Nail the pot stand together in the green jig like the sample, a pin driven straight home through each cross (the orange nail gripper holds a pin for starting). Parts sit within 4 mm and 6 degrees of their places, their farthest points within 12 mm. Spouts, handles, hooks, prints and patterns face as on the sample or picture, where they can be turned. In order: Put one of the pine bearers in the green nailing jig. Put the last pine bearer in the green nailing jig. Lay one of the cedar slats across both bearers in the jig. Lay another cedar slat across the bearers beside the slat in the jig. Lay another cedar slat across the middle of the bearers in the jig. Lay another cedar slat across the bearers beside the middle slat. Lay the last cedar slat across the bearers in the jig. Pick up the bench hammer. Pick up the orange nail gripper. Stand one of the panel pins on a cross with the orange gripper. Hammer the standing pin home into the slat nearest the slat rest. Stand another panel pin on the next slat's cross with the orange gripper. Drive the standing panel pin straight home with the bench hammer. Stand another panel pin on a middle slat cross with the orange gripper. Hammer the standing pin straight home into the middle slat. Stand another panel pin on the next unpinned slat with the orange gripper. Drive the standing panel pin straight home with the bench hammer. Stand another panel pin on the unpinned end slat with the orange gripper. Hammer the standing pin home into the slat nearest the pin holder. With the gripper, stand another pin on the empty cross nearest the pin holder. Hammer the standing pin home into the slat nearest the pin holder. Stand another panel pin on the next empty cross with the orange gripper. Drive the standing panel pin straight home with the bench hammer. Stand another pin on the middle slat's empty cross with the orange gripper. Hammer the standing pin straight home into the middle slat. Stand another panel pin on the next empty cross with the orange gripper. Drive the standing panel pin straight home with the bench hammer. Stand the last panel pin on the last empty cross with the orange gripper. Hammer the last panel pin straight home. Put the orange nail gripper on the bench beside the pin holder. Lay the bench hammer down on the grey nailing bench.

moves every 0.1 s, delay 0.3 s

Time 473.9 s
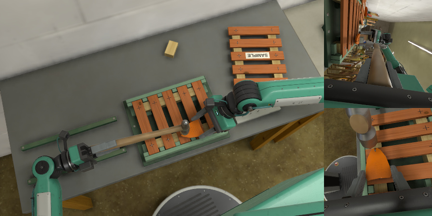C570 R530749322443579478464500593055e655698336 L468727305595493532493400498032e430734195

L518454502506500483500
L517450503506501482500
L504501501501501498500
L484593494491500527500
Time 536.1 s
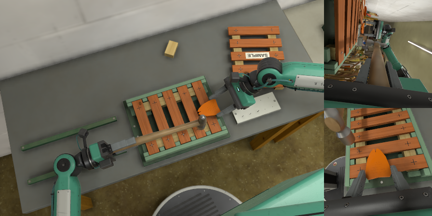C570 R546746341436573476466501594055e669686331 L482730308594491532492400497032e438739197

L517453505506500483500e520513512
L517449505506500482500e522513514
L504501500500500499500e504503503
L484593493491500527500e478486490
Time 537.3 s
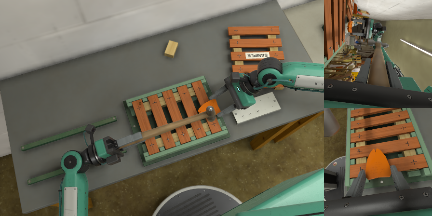C570 R546746341436573476466501594055e669686331 L487730309594490532491400497032e440741198

L487569493493500518500e486491491
L505456501504500486500e513508507
L512434503507500480500e517511510
L493539495497501509500e494496497
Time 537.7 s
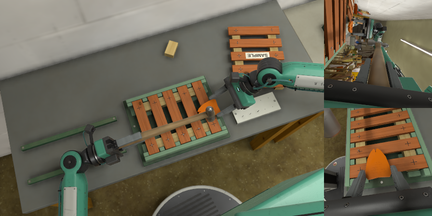C570 R546746341436573476466501594055e669686331 L486730310594491533491400497032e440741198

L487569493493500518500e487492492
L505457501505500486500e513508506
L513435503507500480500e518511509
L493539495497500509500e494496497
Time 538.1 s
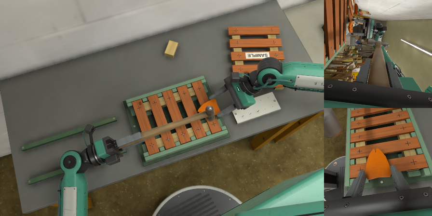C570 R546746341436573476466501594055e669686331 L486731309594491532492400497032e439741198

L487569493493500518500e486491492
L504456501505500485500e513508507
L512434503507500480500e517511510
L493540495497500511500e493496497
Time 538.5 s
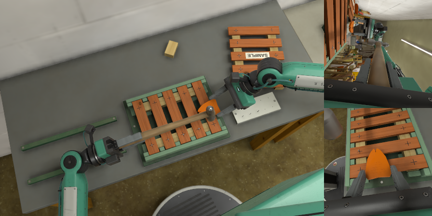C570 R546746341436573476466501594055e669686331 L486731309594492533492400497032e439741198

L487569494493500519500e486491492
L504457501504500485500e513507507
L512432503507500479500e518511509
L494535495498501509500e495497497
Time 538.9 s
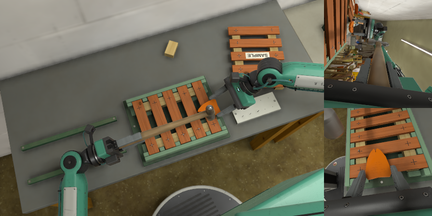C570 R546746341436573476466501594055e669686331 L486731309594492533492400497032e439741198

L484577492492500521500e483490491
L494491497501500496500e501501500
L505442500506500482500e513508506
L498477497504500492500e505502502
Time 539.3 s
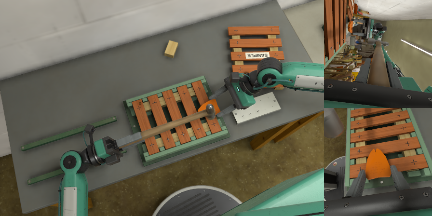C570 R546746341436573476466501594055e669686331 L486730309594491532491400497032e440741198

R502499499 L492518495499500503500e497498497
L492516496e497498499
Le503502501
Le505503502
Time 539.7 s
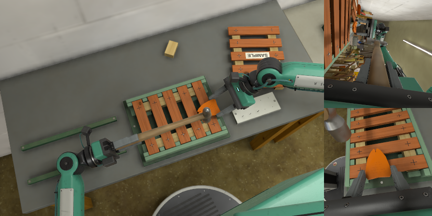C570 R546746341436573476466501594055e669686331 L484726309594487532488401496032e439741198

Le504503502
Le504502502
Le504502503
L504488498502500494500e509505502
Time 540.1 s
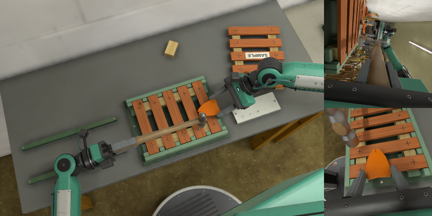C570 R546746341436573476466501594055e669686330 L482731308594492532493400498032e438739197

L512472497505500487500e517510502
L517458498507500482500e522513504
L516453500506500482500e523513509
L504502499500500499500e504502502
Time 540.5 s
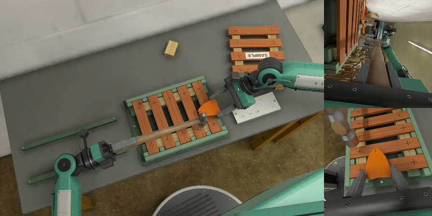C570 R546746341436573476466501594055e669685330 L483729308594491532491400497032e438740197

L484593494491500527500e477487491
L482581493492500523500e479488492
L505457500505500485500e515508506
L515434503507500480500e519511509
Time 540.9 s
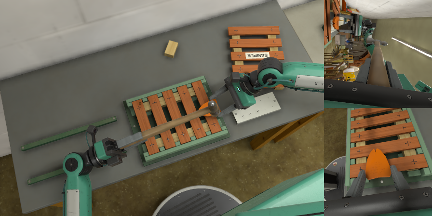C570 R546746341436573476466501594055e669685330 L488718308591475532476403492032e444743198

L494539495497501511500e492495498
L486568494493500519500e485491493
L504456501505500486500e513508506
L512435503507500480500e517511508
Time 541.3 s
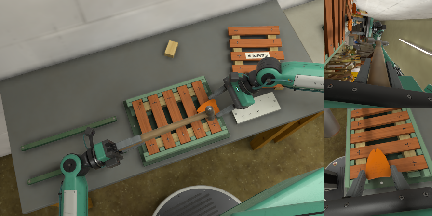C570 R546746341436573476466501594055e669685330 L487721308592479532480402493032e443742197

L493539494497501510500e493496498
L487568493493500518500e486491493
L505456501505500485500e513508506
L512433503507500479500e518511509
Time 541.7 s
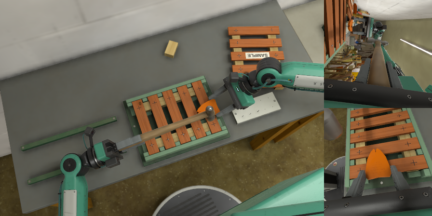C570 R545746341436574476466501594055e669686330 L487722308593480532481402492032e443742197

L493535495497501509500e494496498
L483575492492500521500e483489491
L494492497501500496500e501501500
L505443501506500482500e513508505
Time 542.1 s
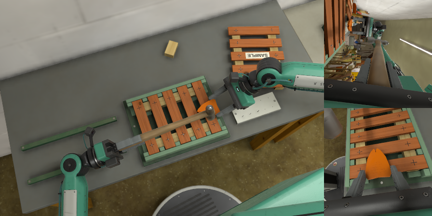C570 R546746341436573476466501594055e669686330 L487721308593479531481402492032e443742197

L498477497504500492500e505503501
L491518494499500503500e497498497
L492516496e497498498
L497501498501500498500e503501502
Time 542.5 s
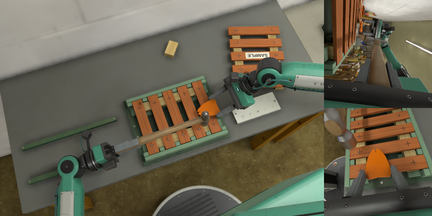C570 R545746341436574476466501594055e669686330 L485727307594486532487401495032e440741196

L500497499e505503502
Le504503502
Le504503502
Le504503502
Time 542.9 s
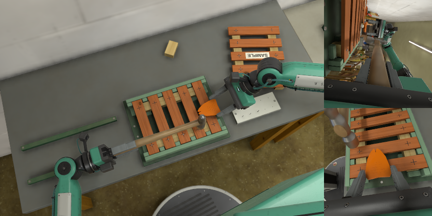C570 R546746341436573476466501594055e669685330 L482733306594492532492400497032e438739195

L505488499502500494500e508505503
L513470500505500488500e516509504
L518455501507500483500e522512507
L518451502507500482500e523513510
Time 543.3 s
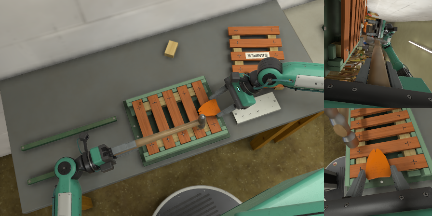C570 R546746341436573476466501594055e669686330 L482733306594492532492400497032e439740195

L505502499501500499500e504503502
L484593493491500527500e477487491
L482581493491500523500e479488492
L505456501505500484500e515509506
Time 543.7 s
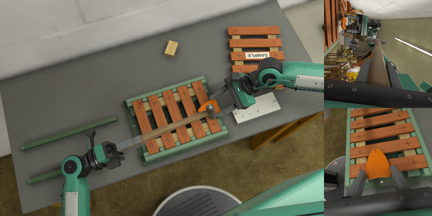C570 R546746341436573476466501594055e669685330 L488717307591473531474404490032e445743197

L515432503507500479500e519511509
L494534494498501510500e493495498
L483573492493500520500e483490492
L494489497501500495500e502502501
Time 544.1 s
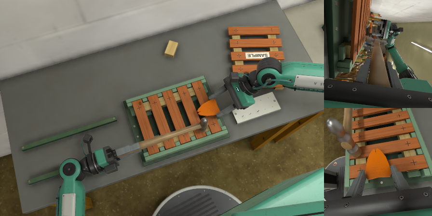C570 R545746341437574476466501594055e669686330 L486731306594487533488401496032e441741195

L505443501506500482500e514508506
L498478497503500493500e504502501
L491518495499500503500e496498497
L491516496499500503500e497498499
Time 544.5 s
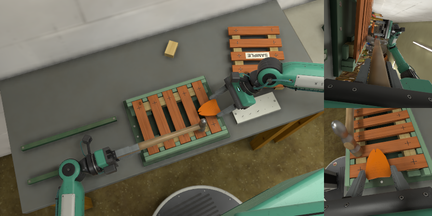C570 R545746341436574476466501594055e669686330 L484735305594493533493400498032e440740194

Le504502501
Le505503502
Le504503502
L501497499e504502502
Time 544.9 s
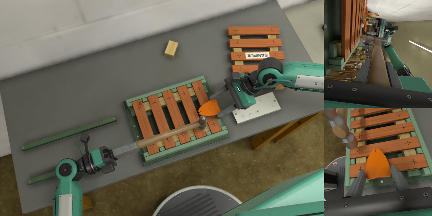C570 R546746341436573476466501594055e669686330 L483733305594492532493400497032e439740194

Le504502502
Le504503502
L501494499502500496500e505504502
L508477501503500491500e511507504
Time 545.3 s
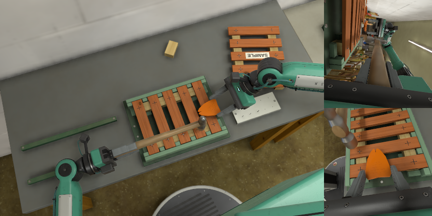C570 R546746341436573476466501594055e669685330 L483733304594491532492400497032e439740194

L515460503505500485500e518510507
L517451504506500483500e521512510
L512466502505500488500e516509509
L495545497496500512500e490495497
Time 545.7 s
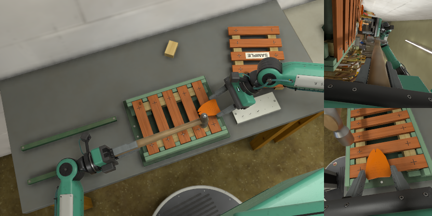C570 R546746341436573476466501594055e669686330 L485727305593485532486401495032e440740194

L479607492489500531500e474485490
L492528496497500507500e493496497
L513418503510500473500e524514511
L506471500503500493500e505503503
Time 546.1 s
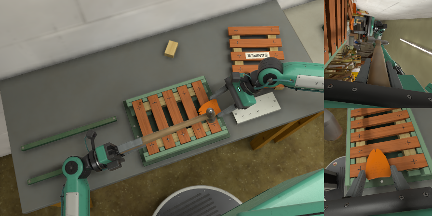C570 R546747341436573476466501594055e669685330 L487733306594489533489401496032e443742195

R502499499 L485572492493501520500e485491494
L486544494495500512500e488493495
L502448500507500483500e512507505
L504453499505500488500e508505503
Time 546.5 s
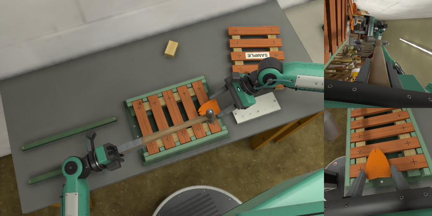C570 R546746341436573476466501594055e669685330 L487732305594488532489401496032e443742195

L493502495500501499500e499499499
L490522495498500504500e495497497
L494508497e501501500
Le505503501
